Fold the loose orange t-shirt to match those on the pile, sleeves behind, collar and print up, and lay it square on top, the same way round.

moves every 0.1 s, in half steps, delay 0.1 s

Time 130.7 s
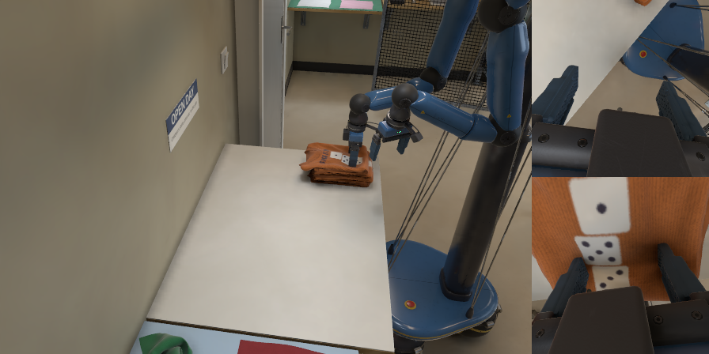C535 R585736615499600500514500599084e659667647 L601698563496598519594497535094e679665544

hold
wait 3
R504500502
R504498502
R504498500
R502498500500500498503
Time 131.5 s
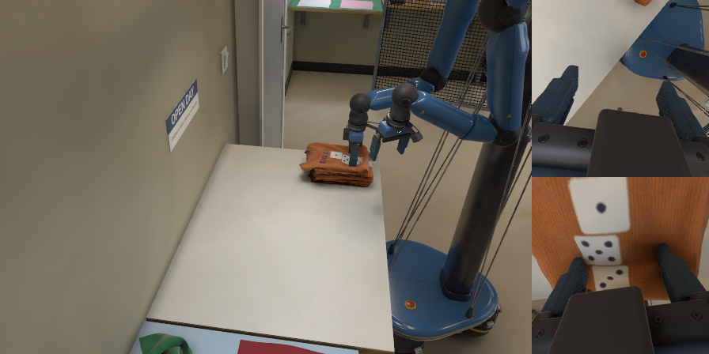C535 R586736616499600500514500599084e659667647 L601698563496598519594497535094e679665544

R504498500
R504498500500500500504
R506500500
R508500503500500500505
R512500503
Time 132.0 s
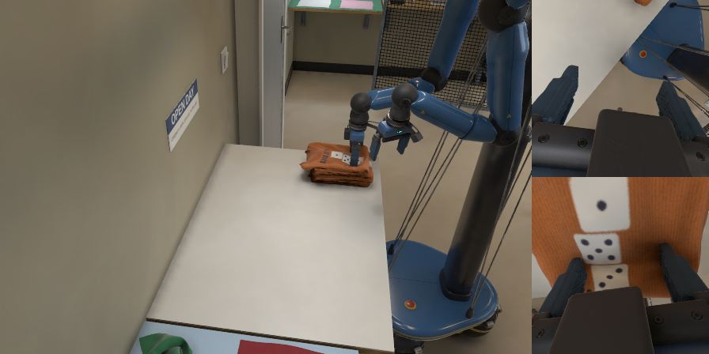C535 R587736616500600500514500599089e659667647 L601698563496598519594497535094e679665544

R512500501
R512500501
R512500501
R510502501
R508502503500500500504
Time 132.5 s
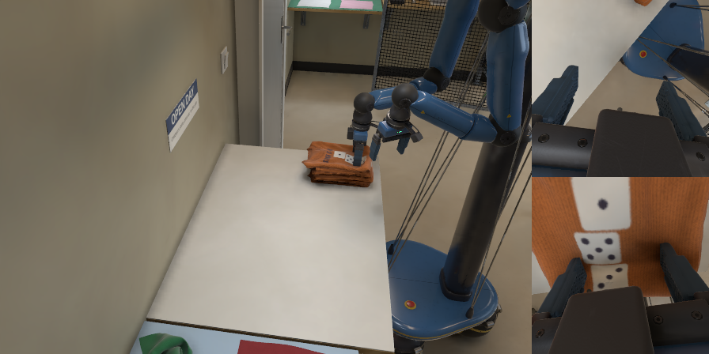C535 R590736616500600500514500599089e662668648 L601698563496598519594497535094e679665544

R506500502
R506500500
hold
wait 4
R502500500
R504500500
